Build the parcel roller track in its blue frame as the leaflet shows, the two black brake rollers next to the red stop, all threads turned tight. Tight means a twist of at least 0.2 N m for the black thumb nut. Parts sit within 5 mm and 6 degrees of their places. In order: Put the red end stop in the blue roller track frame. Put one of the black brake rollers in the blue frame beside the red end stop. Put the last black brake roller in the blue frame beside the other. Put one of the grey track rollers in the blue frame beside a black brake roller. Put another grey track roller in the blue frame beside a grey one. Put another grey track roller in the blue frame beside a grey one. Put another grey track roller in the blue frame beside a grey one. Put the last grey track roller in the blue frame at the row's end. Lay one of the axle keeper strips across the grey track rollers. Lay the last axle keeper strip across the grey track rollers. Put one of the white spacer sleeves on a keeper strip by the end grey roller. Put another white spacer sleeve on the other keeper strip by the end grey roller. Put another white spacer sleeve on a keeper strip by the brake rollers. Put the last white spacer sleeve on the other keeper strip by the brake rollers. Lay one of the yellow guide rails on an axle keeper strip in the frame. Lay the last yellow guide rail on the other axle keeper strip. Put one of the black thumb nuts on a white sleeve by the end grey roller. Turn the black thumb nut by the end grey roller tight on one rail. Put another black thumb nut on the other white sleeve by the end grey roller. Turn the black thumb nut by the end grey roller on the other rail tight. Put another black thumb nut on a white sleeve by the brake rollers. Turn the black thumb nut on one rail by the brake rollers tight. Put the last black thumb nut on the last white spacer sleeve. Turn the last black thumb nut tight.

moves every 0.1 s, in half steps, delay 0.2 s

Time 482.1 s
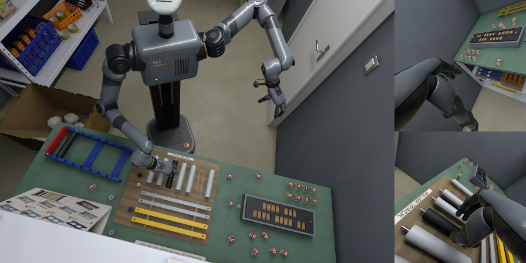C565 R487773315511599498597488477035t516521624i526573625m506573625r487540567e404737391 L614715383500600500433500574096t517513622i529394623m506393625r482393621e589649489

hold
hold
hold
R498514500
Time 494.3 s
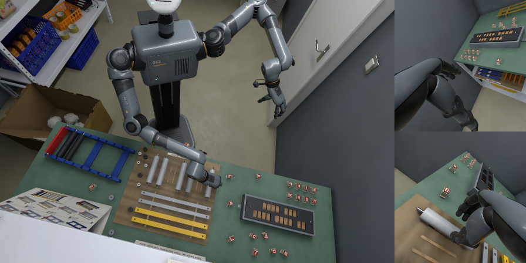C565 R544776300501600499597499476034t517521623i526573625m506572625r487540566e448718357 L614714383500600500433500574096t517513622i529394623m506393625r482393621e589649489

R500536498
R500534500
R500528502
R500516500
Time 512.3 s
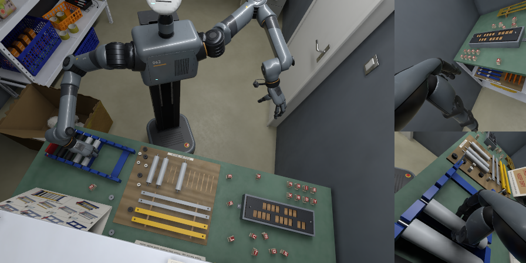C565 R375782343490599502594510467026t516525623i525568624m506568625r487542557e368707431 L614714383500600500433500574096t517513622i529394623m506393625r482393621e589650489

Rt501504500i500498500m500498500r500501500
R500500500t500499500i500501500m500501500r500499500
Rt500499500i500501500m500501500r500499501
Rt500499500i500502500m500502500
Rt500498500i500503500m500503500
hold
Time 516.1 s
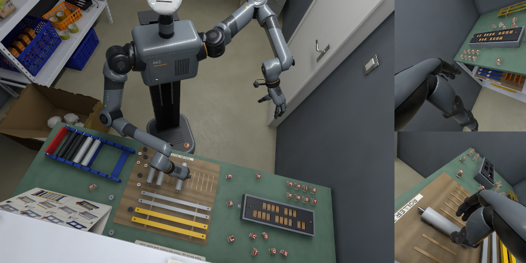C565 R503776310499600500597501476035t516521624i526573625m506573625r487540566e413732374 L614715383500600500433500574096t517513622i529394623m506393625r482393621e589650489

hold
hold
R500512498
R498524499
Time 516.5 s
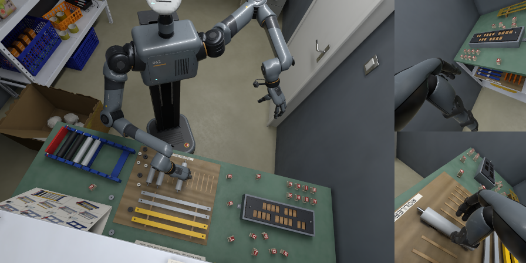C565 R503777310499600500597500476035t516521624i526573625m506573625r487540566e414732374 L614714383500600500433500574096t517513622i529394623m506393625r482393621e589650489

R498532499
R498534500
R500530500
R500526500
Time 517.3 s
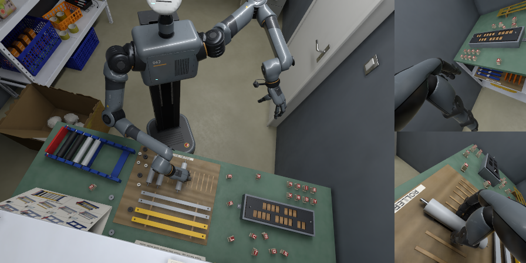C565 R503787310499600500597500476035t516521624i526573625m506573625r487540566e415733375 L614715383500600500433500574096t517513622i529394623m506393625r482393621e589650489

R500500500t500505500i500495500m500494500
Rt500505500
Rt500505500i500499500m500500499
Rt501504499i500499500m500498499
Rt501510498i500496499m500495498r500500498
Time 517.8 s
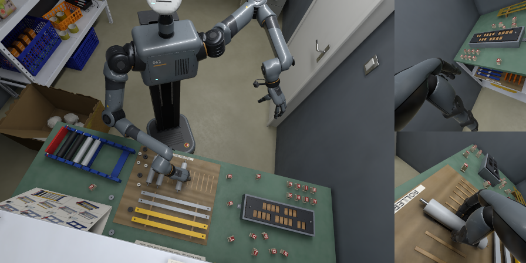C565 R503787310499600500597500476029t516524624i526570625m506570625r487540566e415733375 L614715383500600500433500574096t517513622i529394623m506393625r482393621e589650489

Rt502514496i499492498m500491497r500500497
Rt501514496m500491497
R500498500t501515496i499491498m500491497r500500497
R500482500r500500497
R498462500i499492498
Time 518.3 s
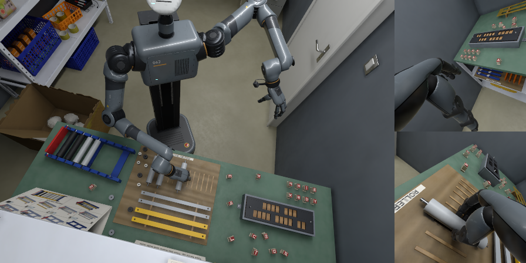C565 R503787310499600500597500476026t517526623i526569624m506569624r487540563e415733375 L614715383500600500433500574096t517513622i529394623m506393625r482393621e589650489

R490434502r500500497
R481414505e477490497
R459412510
R436422515t502515496r500501498
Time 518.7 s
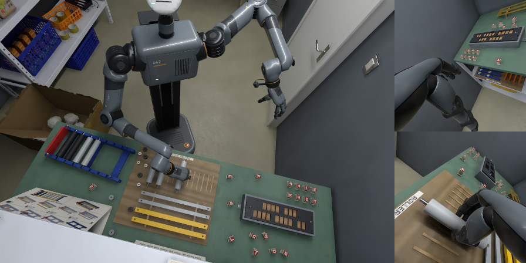C565 R502776310500600499597500476026t516526623i526569624m506569624r487540560e413732375 L614715383500600500433500574096t517513622i529394623m506393625r482393621e589650489

R414444519502502501500
R400466522503502503500
R393486524501502504500r500501499
R391496526501502504500
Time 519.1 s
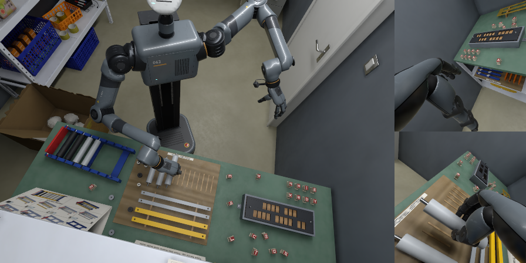C565 R487762314499600500597501475026t516526623i526569624m506569624r487541558e402730378 L614715383500600500433500574096t517513622i529394623m506393625r482393621e589650489

R391500526503502503500e435480563
R393500526503502503500
R393500526503502503500
R391502524501502504500
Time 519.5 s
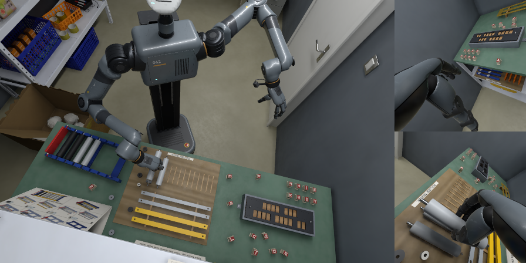C565 R464761319497600500596503474026t517526623i526569624m506569624r487542557e387725390 L614714383500600500433500574096t517513622i529394623m506393625r482393621e589649489

R391502524501504504500
R391500524
R393500524503502503500e472474562
R393502524501502504500
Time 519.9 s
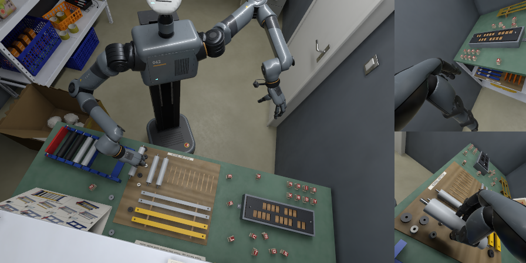C565 R441761325495600501596505472026t517526623i526569624m506569624r487542557e376719404 L614714383500600500433500574096t517513622i529394623m506393625r482393621e589649489

R393502526501502504500
R391500526503502503500
R393500524503504503500
R393504524
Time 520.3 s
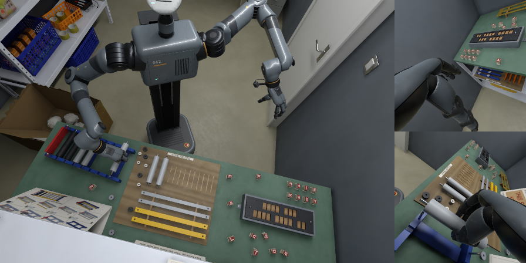C565 R418761331493600501595507470026t517526623i526569624m506569624r487542557e371713418 L614715383500600500433500574096t517513622i529394623m506393625r482393621e589649489

R396512523501502504500
R407524523501502504500
R430544517501502504500
R451560512
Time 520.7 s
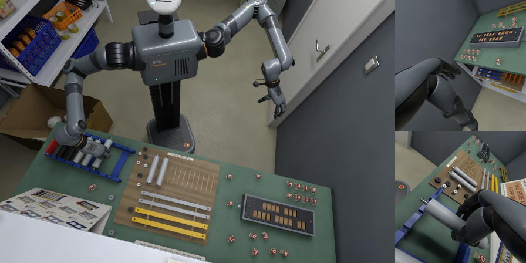C565 R395763336492600502595508469026t517526623i526569624m506569624r487542557e369709427 L614714383500600500433500574096t517513622i529394623m506393625r482393621e589649489

R474558504
R490544500
R500522500
R500506502
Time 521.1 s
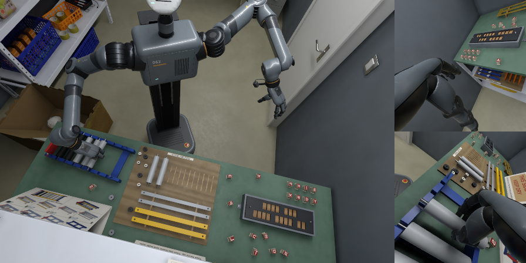C565 R386775338491600502594509468026t517526623i526569624m506569624r487542557e370710429 L614714383500600500433500574096t517513622i529394623m506393625r482393621e589649489

hold
hold
R502506501502500501500
R503512503
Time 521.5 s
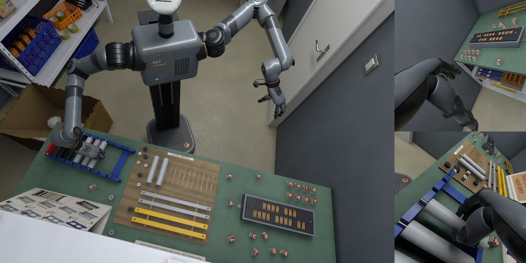C565 R386776338490600502594510468026t517526623i526569624m506569624r487542557e371711429 L614714383500600500433500574096t517513622i529394623m506393625r482393621e589649489

R501516504
R500518502
R500518500
R500516500
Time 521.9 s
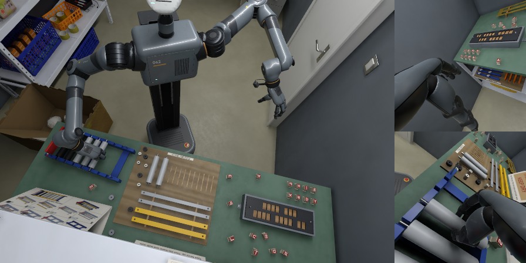C565 R386779339490599504594511468026t517526623i526569624m506569624r487542557e371711429 L614714383500600500433500574096t517513622i529394623m506393625r482393621e589649489

R500510500
hold
hold
hold
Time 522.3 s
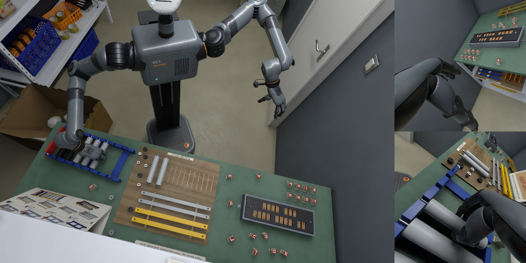C565 R386782339490599503594511468026t517526623i526569624m506569624r487542557e372713428 L614714383500600500433500574096t517513622i529394623m506393625r482393621e589649489

R500500502t501508498i500496499m500496499
Rt499500500i500499500m500499500
Rt500499500i500501500m500501500
R500500500t500499500i500502500m500502500
Rt500499500i500503500m500503500
Rt500498500
Ri500501500
hold
R500490500r500499505
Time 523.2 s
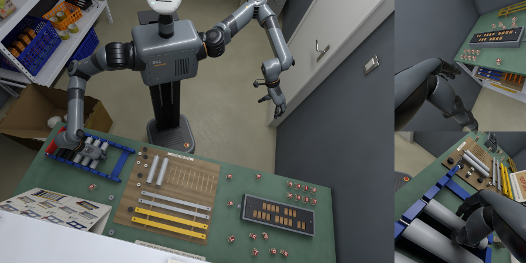C565 R386782339490599503594511468032t516523623i526572625m506572625r487542557e372713428 L614714383500600500433500574096t517513622i529394623m506393625r482393621e589649489

R500474500
R517462496t501499500r500499505
R546458487r500499505
R576466482500498500500r500499505
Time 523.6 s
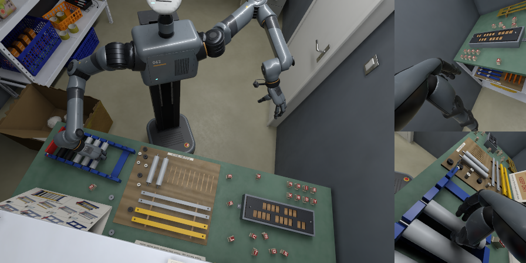C565 R386780339490599503594511468034t516522623i526572625m506572625r487541561e371712428 L614714383500600500433500574096t517513622i529394623m506393625r482393621e589649489

R595484477
R605496475500498498500
R607500474499496496500
R605500475
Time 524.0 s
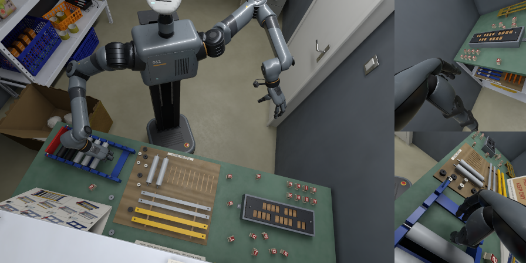C565 R401773335489599503594511469035t517521623i526572625m506572625r487540566e371712425 L614714383500600500433500574096t517513622i529394623m506393625r482393621e589649489

R605500475500496498500
R607500474
R607500476500498498500
R607500476497496497500
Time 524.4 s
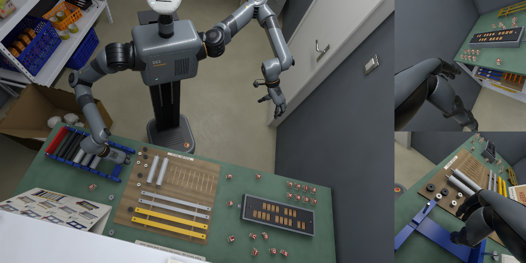C565 R424774330491600503595510471035t517521624i526572625m506572625r487540567e374718415 L614714383500600500433500574096t517513622i529394623m506393625r482393621e589649489

R605500475
R605500475500498498500e550536445
R605500477500496498500
R605498477
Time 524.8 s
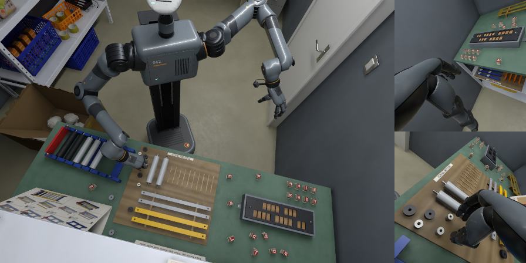C565 R447774324492600502596509473035t517521623i526572625m506572625r487540567e381724403 L614714383500600500433500574096t517513622i529394623m506393625r482393621e589649489

R599500476497498497500
R580506481497498497500
R549516490500498498500
R522518497
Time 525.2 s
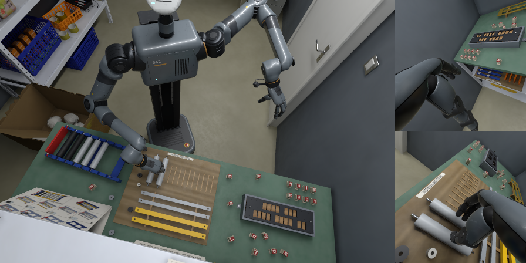C565 R469774318493600502597508475035t517521623i526572625m506572625r487540567e393730390 L614714383500600500433500574096t517513622i529394623m506393625r482393621e589649489

R506510499
hold
hold
hold
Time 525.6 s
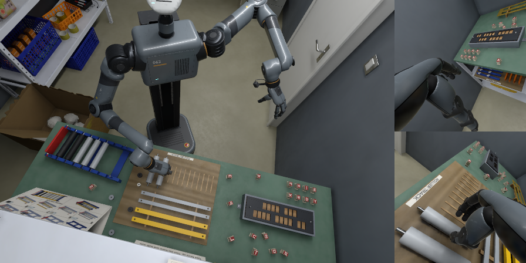C565 R476777317493600502597507476035t517521623i526572625m506572625r487540567e398732387 L614715383500600500433500574096t517513622i529394623m506393625r482393621e589649489

R500514500
R498526500498500499500
R498532500
R500534500
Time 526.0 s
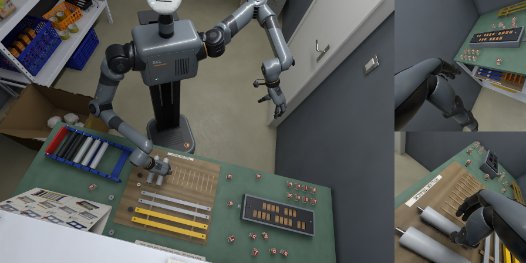C565 R476778317493600502597507476035t517521623i526572625m506572625r487540567e398732387 L614715383500600500433500574096t517513622i529394623m506393625r482393621e589649489

R500532500
R498526500
R500514500
hold
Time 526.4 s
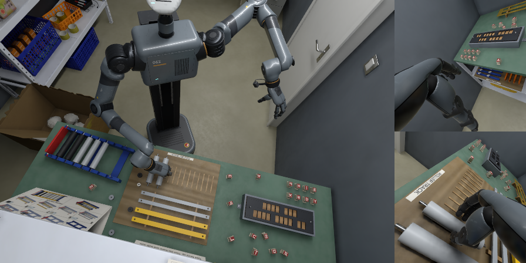C565 R476785317494600501597506476035t517521623i526572625m506572625r487540567e399733388 L614714383500600500433500574096t517513622i529394623m506393625r482393621e589649489

hold
hold
Rt500505500i500495500m500495500
hold
Ri500495500m500494500
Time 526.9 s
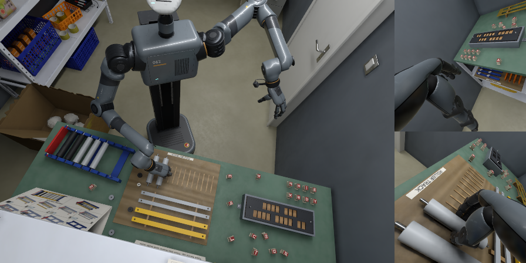C565 R476787317494600501597506476034t517521624i526572625m506572625r487540567e399733389 L614714383500600500433500574096t517513622i529394623m506393625r482393621e589649489

Ri500499499m500498499
Rt500508498i500496499m500496498r500500498
Rt501514496i500494498m500494497r500500497
R498492500t501516496i499493499m500493498
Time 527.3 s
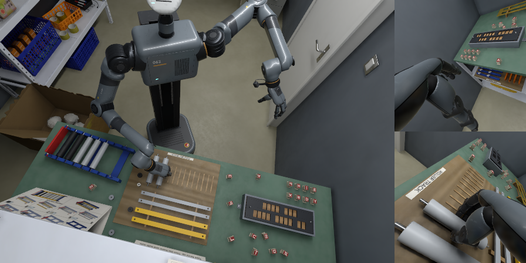C565 R476787317494600501597506476029t517523624i526569624m506569625r487540567e399733389 L614715383500600500433500574096t517513622i529394623m506393625r482393621e589649489

R500476500i499492498m500492497r500500497
R496452501r500500497
R490426500r500500497
R474414504r500500497e475486500
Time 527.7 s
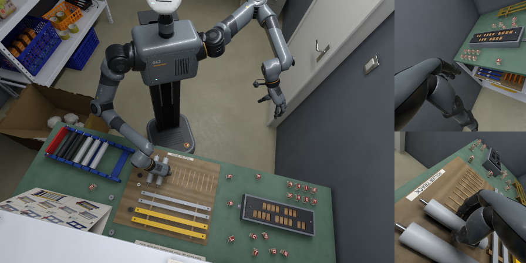C565 R476783317494600501597506476027t517525623i525568624m506568624r487540563e399733389 L614715383500600500433500574096t517513622i529394623m506393625r482393621e589649489

R453414511500502502500
R430430517m500493498r500501497
R412452519502502501500
R402474520502502501500
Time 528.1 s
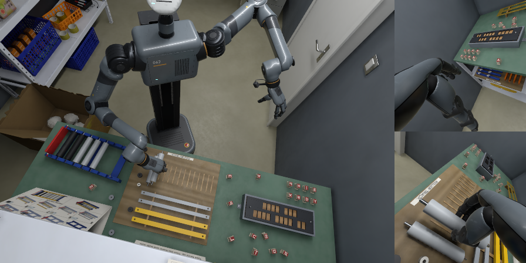C565 R469766318493600500597506475026t517525623i525568624m506568624r487540559e393730389 L614715383500600500433500574096t517513622i529394623m506393625r482393621e589650489

R398488521502504501500r500501499
R396496523501504504500e459476561
R396500523501504504500
R396500523
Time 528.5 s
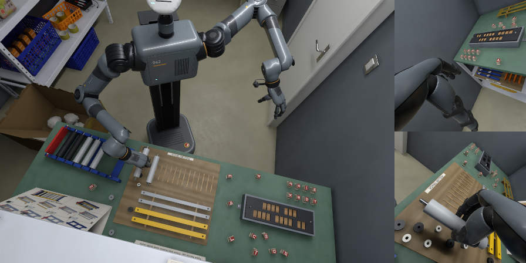C565 R448761323493600501596507473027t517525623i525568624m506568624r487542557e381724399 L614714383500600500433500574096t517513622i529394623m506393625r482393621e589650489

R396500523502504501500
R396500521503504503500
R396500521501504504500
R398506522
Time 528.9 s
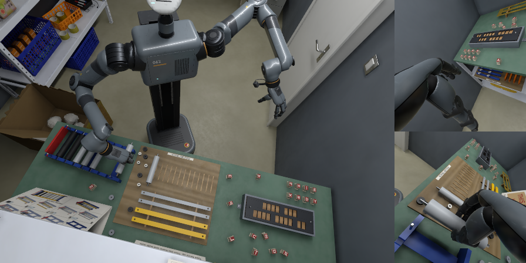C565 R425761328492600502595509470027t517525623i525568624m506568624r487542557e375718413 L614714383500600500433500574096t517513622i529394623m506393625r482393621e589649489

R406518521500504502500
R424536516
R445556511503502503500
R466560506
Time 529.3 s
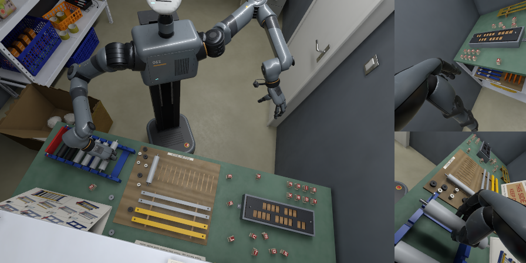C565 R404763333490600502594510468027t517525623i525568624m506568624r487542557e372714423 L614714383500600500433500574096t517513622i529394623m506393625r482393621e589649489

R486550501500500502500
R496530501e511514502
R500512502t503515497r500501499e507510502
hold
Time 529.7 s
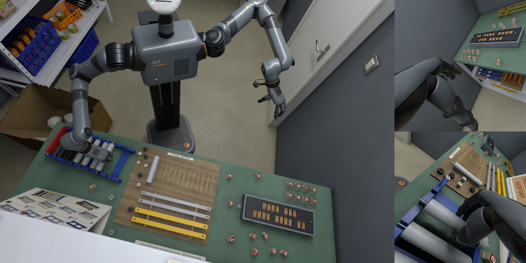C565 R398775334489599503594511468027t517525623i525568624m506568624r487542557e373715425 L614714383500600500433500574096t517513622i529394623m506393625r482393621e589649489

hold
hold
R500506500
R500514502
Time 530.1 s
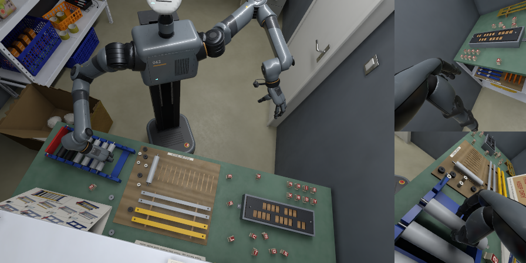C565 R398776334489599503594511468026t518525624i525568624m506568624r486543556e374716425 L614714383500600500433500574096t517513622i529394623m506393625r482393621e589650489

R500520502501500498500
R500520502t501516496
R500520502
R500520500
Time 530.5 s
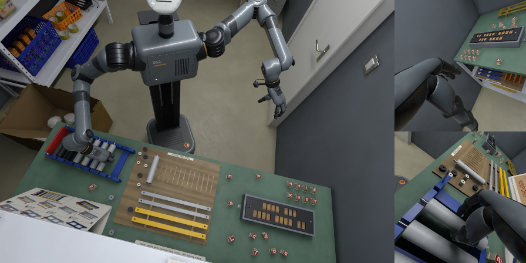C565 R398779335490599504594511468026t518525624i525568624m506568624r486543556e374717425 L614714383500600500433500574096t517513622i529394623m506393625r482393621e589650489

R502512500
hold
hold
R498500500t501512497i500495499m500495498
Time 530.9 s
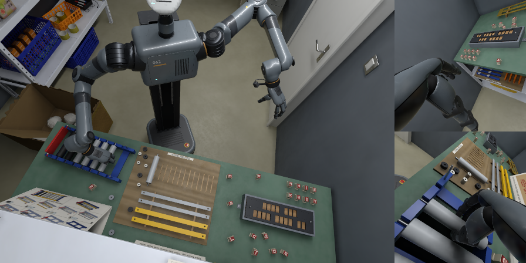C565 R398783335490599504594511468026t517525624i525568624m506568624r486543556e375718425 L614714383500600500433500574096t517513622i529394623m506393625r482393621e589650489

Rt500504500i500498500m500498500
Rt500499500i500501500m500501500
R500500500t500499500i500501500m500501500
Rt500498500i500502500m500502500
Rt500498500i500502500m500502500
Rt500497500i500502500m500502500
Ri500501500r500499502
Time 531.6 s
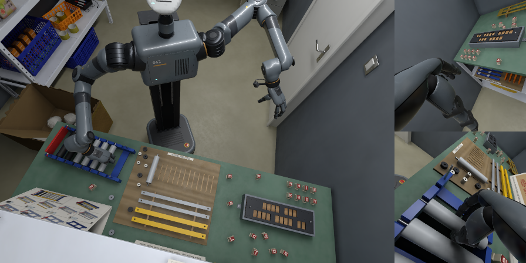C565 R398783335490599504594511468031t517523624i526570625m506570625r486543556e375718425 L614714383500600500433500574096t517513622i529394623m506393625r482393621e589650489

Rt500499500m500501500r500499505
Rr500499505
R500496500r500499503
R500484500
R504468499r500499502
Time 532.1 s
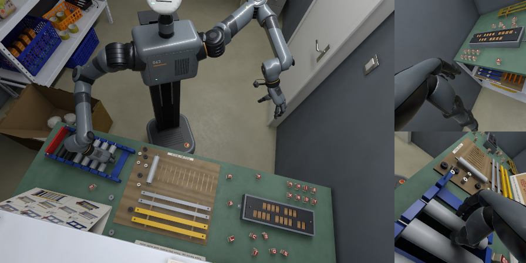C565 R398783335490599504594511468034t517521624i526572625m506572625r487542560e375718425 L614715383500600500433500574096t517513622i529394623m506393625r482393621e589650489

R530458495r500499503
R557458488500498500500i500501500r500500504
R582474482500496498500r500500503
R596492479500496498500r500500502
